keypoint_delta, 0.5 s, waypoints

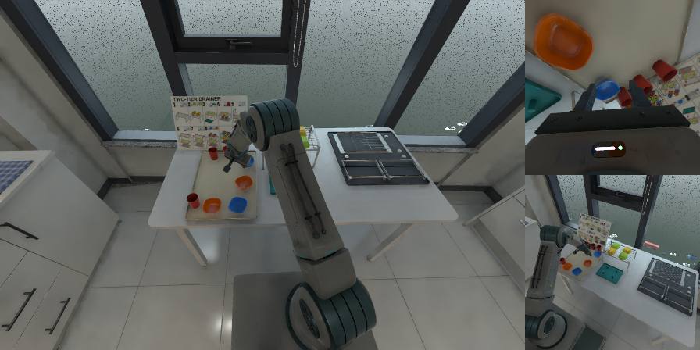R -121 686 687, -12 88 46, -90 -29 32, 60. Base. Camera 790, 0 75 66, 100 0 0

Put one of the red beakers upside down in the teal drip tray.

R411524539471433605461463512 B500500500
